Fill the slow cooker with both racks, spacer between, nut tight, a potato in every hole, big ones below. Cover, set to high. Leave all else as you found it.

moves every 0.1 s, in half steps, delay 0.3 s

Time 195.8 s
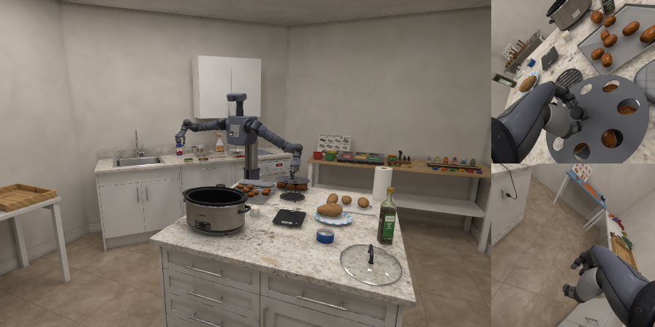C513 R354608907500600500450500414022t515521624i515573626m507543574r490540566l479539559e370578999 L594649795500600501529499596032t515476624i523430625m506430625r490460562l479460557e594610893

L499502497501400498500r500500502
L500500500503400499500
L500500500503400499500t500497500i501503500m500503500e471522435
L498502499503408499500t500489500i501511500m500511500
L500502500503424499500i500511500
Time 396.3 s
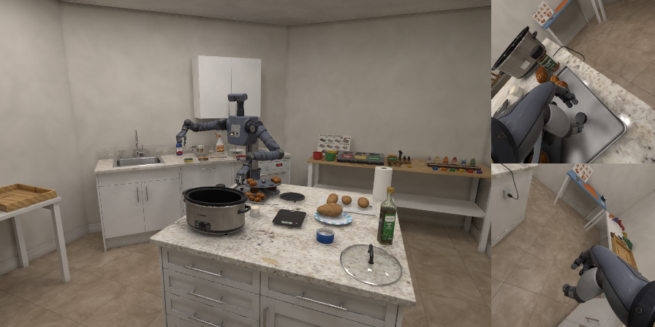C513 R356608907500600500450500413022t515521624i515573626m507543574r490540566l479539559e371578999 L492663788500600500558500582036t515479624i523428626m506427625r490460566l479461559e573619853

hold
hold
Lt500504501i500495501m500504498
Lt500514502i498484502m499517487
Lt500525500i495475500m499529467
Lt500527498i493476498m500524458
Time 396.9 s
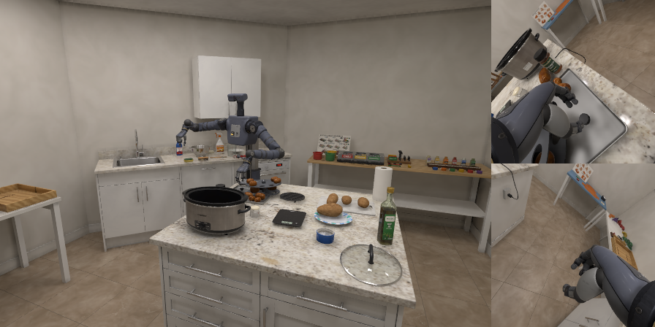C513 R356608907500600500450500413022t515521624i515573626m507543574r490540566l479539559e371578999 L492659788500600500558500582036t515479625i523428626m506427625r490460566l479461559e574617851

Lt500521497i494481496m501512464
Li496490497m501503484
Lm500501494
Lm500500497
L500496500
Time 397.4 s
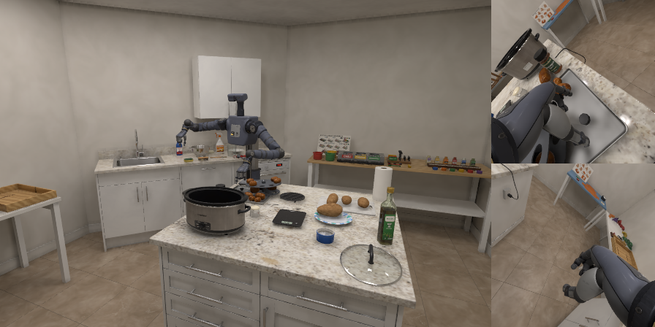C513 R356608907500600500450500413022t515521624i515573626m507543574r490540566l479539559e371578999 L492659788500600500558500582068t515510624i516397625m506457579r490460566l479461559e574617851

L500482500
L502462501500502500500
L505438499500504500500
L509420496500506500500t500499500i500501500
L522412490500512500500
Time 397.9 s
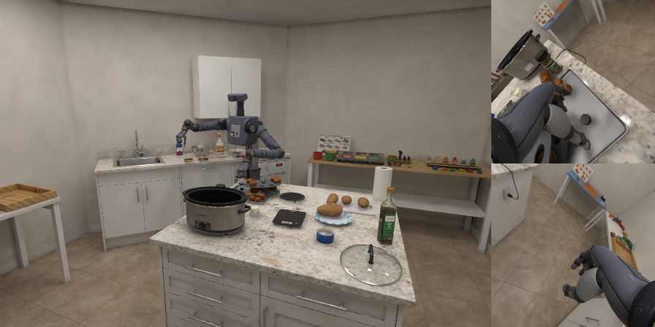C513 R356608907500600500450500413022t515521624i515573626m507543574r490540566l479539559e371578999 L492657788500600500558500582071t515512623i515394624m506457575r490460566l479461559e574617851

L538418483500518500500t500497501i500508502
L558442471502526501500t500495501
L576468461502532501500t500490502i500511502m500500498r500500499l500500499
L586488455500534500500t500495500i500504500m500500499r500500501l501500500
L591498455500536500500t500490500i500508500r500500501
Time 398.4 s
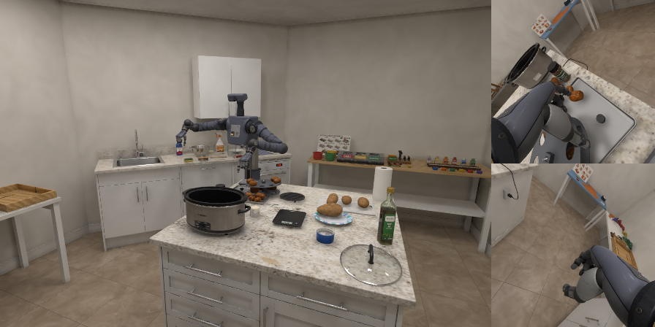C513 R356608907500600500450500413022t515521624i515573626m507543574r490540566l479539559e371578999 L499636785500600499567500574067t515510624i515399625m506457575r490460566l479461559e579606846

L590502457500536500500t500490500i500510500r500500501l500500501
L585502457500534500500t500489500i500512500
L579514460499532497500t500489500i500511500
L568526466499530497500t500490500i500511500
L545534478500522500500t500490500i500505500
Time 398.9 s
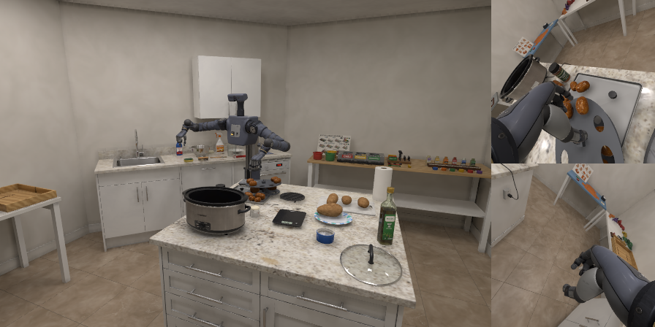C513 R356608907500600500450500413022t515521624i515573626m507543574r490540566l479539559e371578999 L522633773499600500587501549046t515496625i515413626m506457574r490460567l479461560e585602849

L524530486498514499500t500493500i500505500
L510518494t500498499i500505499r500500499l500500499
Li500502500l501500500
L499500502500500500500t500498499i500504499
Lt500491499i500508499m500500498r500500498l500499498
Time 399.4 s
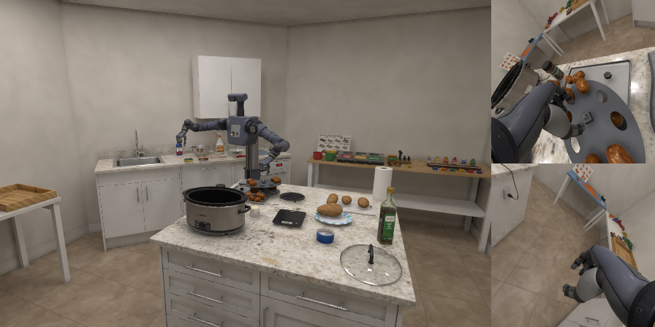C513 R356608907500600500450500413022t515521624i515573626m507543574r490540566l479539559e371578999 L535640766499600500595501530027t515482625i515424626m506457574r490460567l478461560e582600845

L500504500t500499501i500501500m500500501r500500501l500499500
L502518501t500496500i500504500m500499500r500500499l500500499
L501532503501500498500t500502501i500495501m500499502r500500501l500500501
L501544503
L499550502l500500501
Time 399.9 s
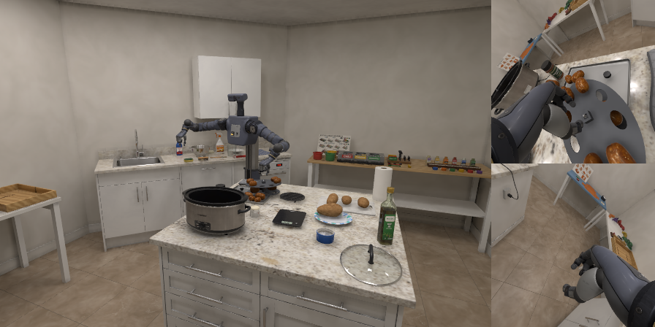C513 R356608907500600500450500413022t515521624i515573626m507543574r490540566l479539559e371578999 L535641766499600500596501530020t515478624i515430625m506457573r490460565l479460559e582600845

L499546502t500501500
L500534500
L500518500
hold
hold
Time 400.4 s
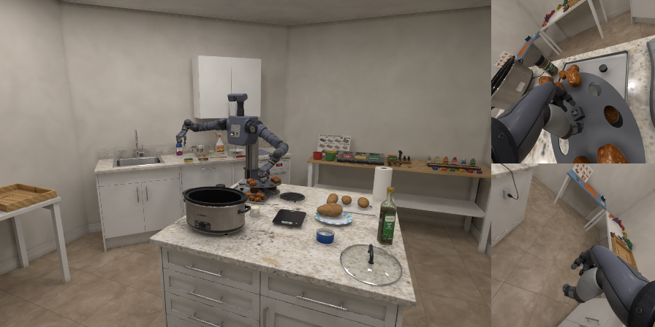C513 R356608907500600500450500413022t515521624i515573626m507543574r490540566l479539559e371578999 L535653767500600501596500529023t515479624i516427626m506456575r490460566l479461560e580604846

Lt500495500i499505500
Li499506500
Lt500495500i500506500
Lt500496500i500507500
Lt500496500i500507500
Lt500496500i500507500
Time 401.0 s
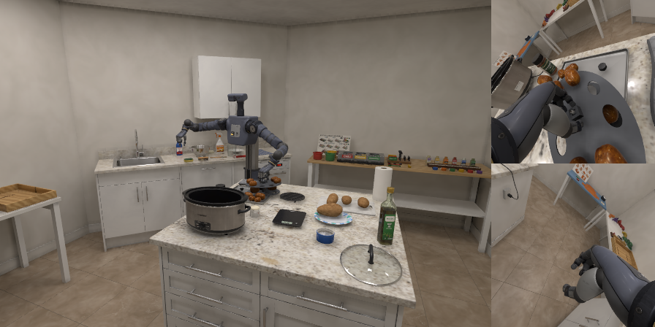C513 R356608907500600500450500413022t515521624i515573626m507543574r490540566l479539559e371578999 L535654767500600500596500530017t515476624i515431626m506456575r490460566l479461560e580605846

Lt500496500i500502499
Lt500499500i501504499
Lt501487496i503516495m500500498r500500499l500500499
Lt502475491i505528489m500500497r500500497l501500497
Lt504467486i507535483
Lm500500497r500500497
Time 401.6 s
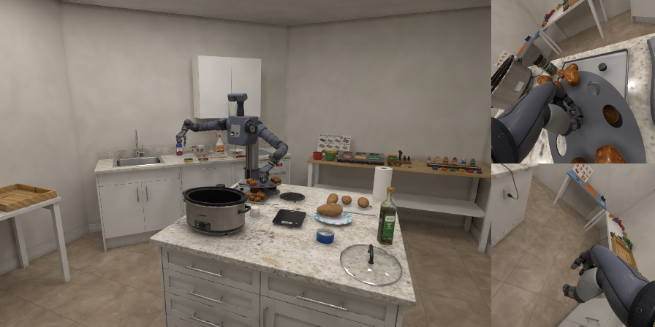C513 R356608907500600500450500413022t515521624i515573626m507543574r490540566l479539559e371578999 L535654767500600500596500530011t515472625i515436626m506456575r490460566l479461560e580605846

Lm500500497r500500497l501500498
Lm500500497l500500498
Lm500500497r500500497l500500498
Lm500500497r500500497l500500498
hold
Lm500500497r500499497l500499498
L502496501
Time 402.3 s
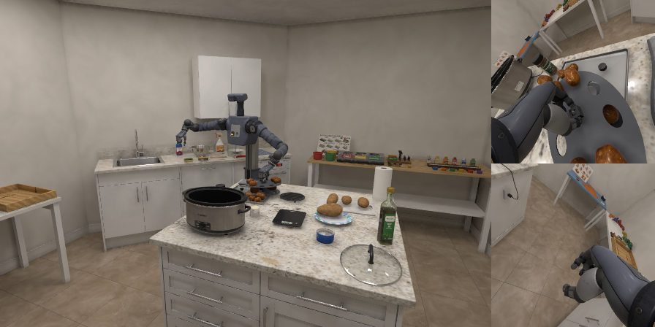C513 R356608907500600500450500413022t515521624i515573626m507543574r490540566l479539559e371578999 L535654767500600500596500530008t515470624i515438626m506456569r490460561l479461555e580605846

L502490501
L502486501m500500497r499499499l500499499
L500484500
L500482500
L502480501r500498499l500499499
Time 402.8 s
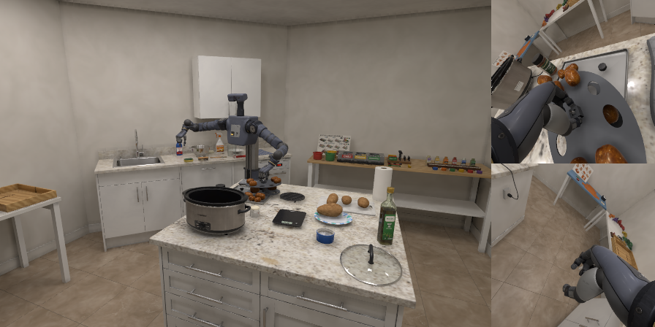C513 R356608907500600501450500413022t515521624i515573626m507543574r490540566l479539559e371578999 L535654767500600501596500529008t515470624i515438626m506455565r490459557l479460552e580605846

L502482501
L502484501
L502480501
L502480501
L502482501
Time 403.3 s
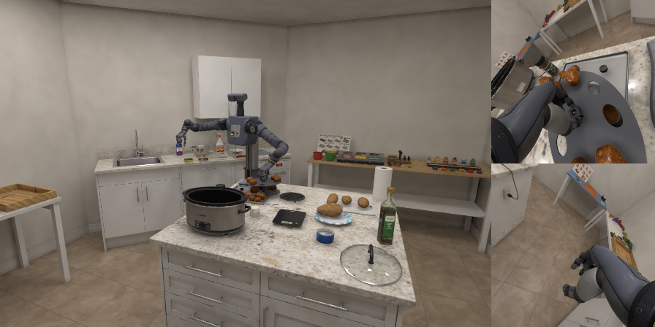C513 R356608907500600500450500413022t515521624i515573626m507543574r490540566l479539559e371578999 L535651767500600500596500530008t516470624i515438626m506455563r490457556l478458551e581604846

L500486500
L500490500
L499494502
hold
hold
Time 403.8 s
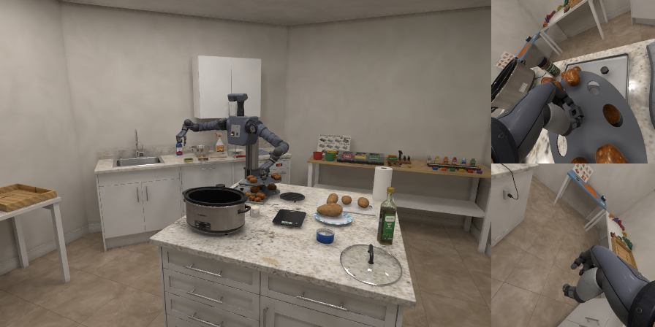C513 R356608907500600500450500413022t515521624i515573626m507543574r490540566l479539559e371578999 L536648767500600500596500530008t516470624i515438626m506455563r490457556l478458551e581603846

hold
hold
L499494502
hold
hold
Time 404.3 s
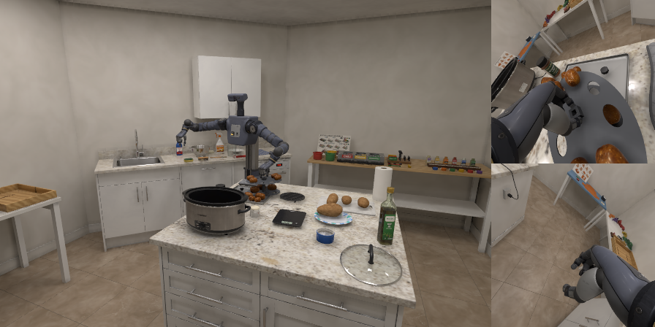C513 R356608907500600500450500413022t515521624i515573626m507543574r490540566l479539559e371578999 L536648767500600500596500530008t516470624i515438626m506455563r490457556l478458551e581603846

L499480502
L501468503
L514462508
L532468516500498500500
L551480523
L565492528
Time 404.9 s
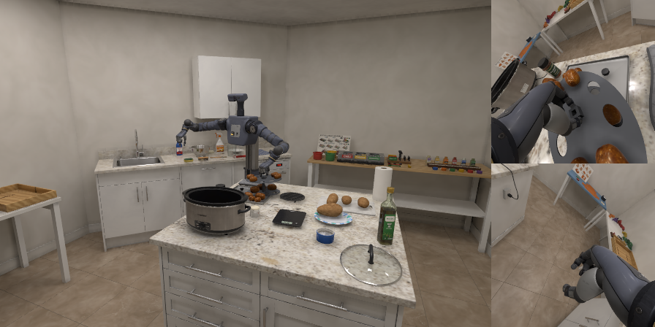C513 R356608907500600501450500413022t515521624i515573626m507543574r490540566l479539559e371578999 L536644767500600500596500530008t516470624i515438626m506455563r490457556l478458551e582602846

L570496531
L568496530
L568496530
L568496530e519500532
L568498530e518498529
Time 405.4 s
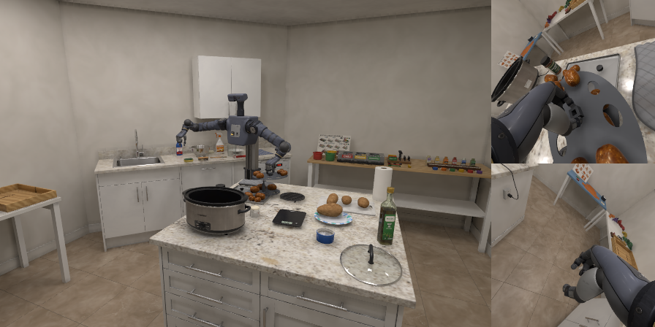C513 R356608907500600500450500413022t515521624i515573626m507543574r490540566l479539559e371578999 L550640773500600500595500531008t516470624i515438626m506455563r490457556l478458551e587603853

L568496530500498500500e514500527
L568496530e513500526
L569496528
L568498530
L568496530
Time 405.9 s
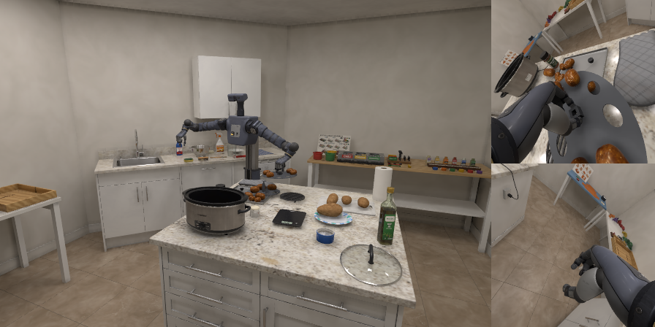C513 R356608907500600500450500413022t515521624i515573626m507543574r490540566l479539559e371578999 L569641780499600500595501531008t516470624i515438626m506455563r490457556l478458551e591605862

L568496530
L566496529
L565502528
L559512525
L546528520
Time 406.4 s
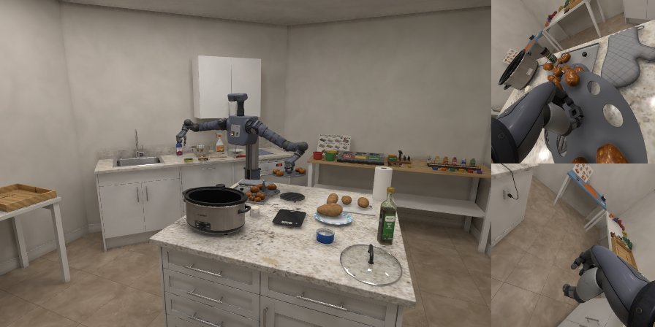C513 R356608907500600500450500413022t515521624i515573626m507543574r490540566l479539559e371578999 L588641788499600500595501531008t516470624i515438626m506455563r490457556l478458551e594604867

L530542513501498498500
L514550508
L505552503
L499552502
L499552502
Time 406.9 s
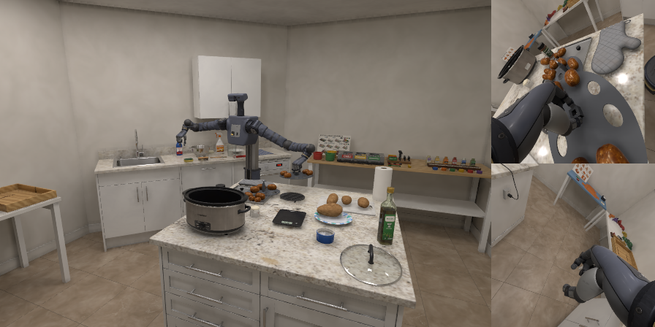C513 R356608907500600500450500413022t515521624i515573626m507543574r490540566l479539559e371578999 L602647794499600500595501532008t516470624i515438626m506455563r490457556l478458551e595603869

L499552502
L499550502
L499546502
L499540502
L498526499
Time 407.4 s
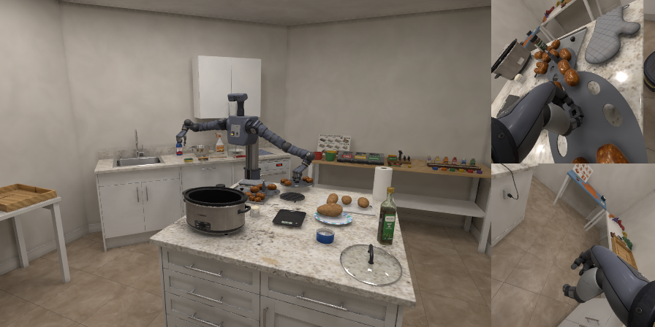C513 R356608907500600500450500413022t515521624i515573626m507543574r490540566l479539559e371578999 L603663794500600500595500532008t516470624i515438626m506455563r490457556l478458551e592607867

L500516500
L499512502
L499512502t502475490i505526489
L500506500t500491498i501509498
Lt500501500i500499500
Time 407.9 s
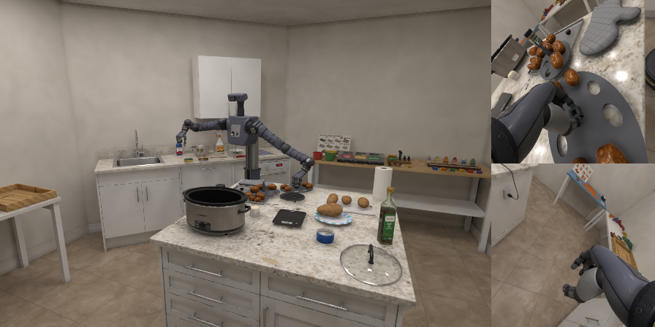C513 R356608907500600500450500413022t515521624i515573626m507543574r490540566l479539559e371578999 L603674794500600500595500532008t516470624i515438626m506455563r490457556l478458551e589610864

Lt500502500i500498500
Lt500503500i500497500
Lt500504500i500496500
Lt500509500i500490500m500501505r500502504l501502502
Lt500507500i500492499m500501504r500501504l500501503
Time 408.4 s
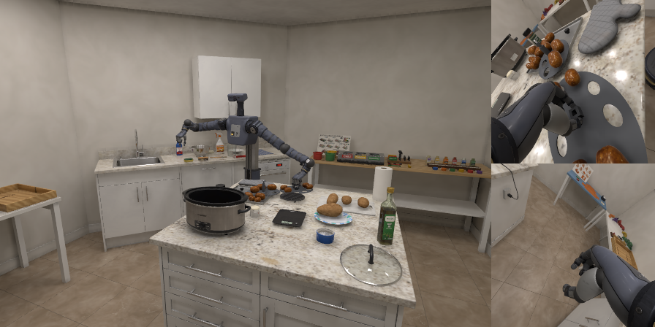C513 R356608907500600500450500413022t515521624i515573626m507543574r490540566l479539559e371578999 L603675794500600500595500532012t516472624i515436626m506455563r490457556l478458551e588610863

L499500502t500504500i500495499m500502508r500502507l500501504
Lm500500506l500501503
L500498500m500500506r500500504l501503504
L500488500m500499504r500500502l501502503
L500474500r500500502l501500504
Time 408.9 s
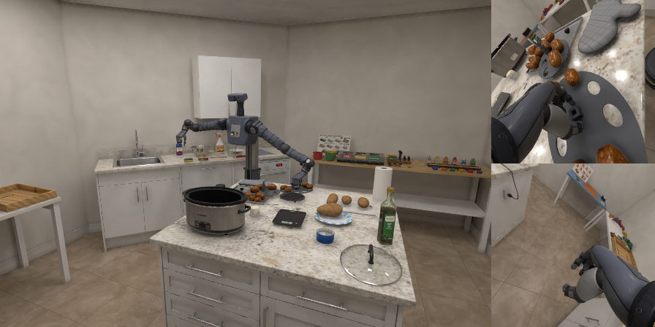C513 R356608907500600500450500413022t515521624i515573626m507543574r490540566l479539559e371578999 L603675794500600500595500532024t516480624i515426625m506457567r490459560l478459554e588610863

L500458500r500500502l500500502e518486517
L499446502r500500502
L499444502l500500501
L502450501
L500462500
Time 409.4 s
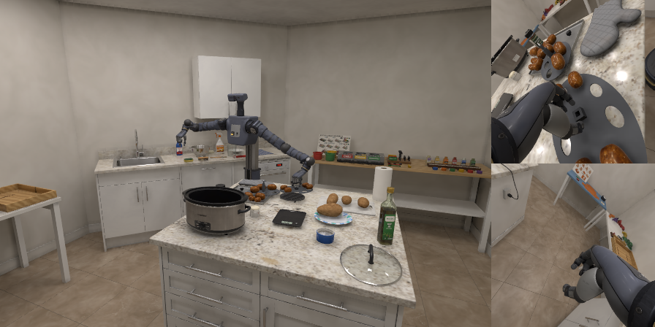C513 R356608907500600500450500413022t515521624i515573626m507543574r490540566l479539559e371578999 L603670794500600500595500532024t516480624i515426625m506457574r490459565l479461559e590609866

L500472500
L500486500
hold
hold
hold
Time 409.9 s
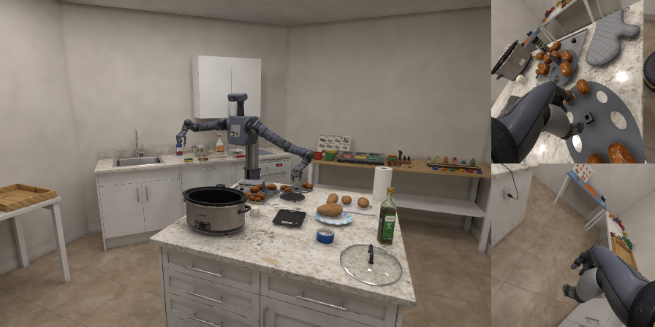C513 R356608907500600500450500413022t515521624i515573626m507543574r490540566l479539559e371578999 L603658794500600500595500532024t516480624i515426625m506456574r490459566l479461560e594606869

hold
L501500498
hold
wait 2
Lt499501500i500499501m500500501
Lt499507501i501491502m499499509
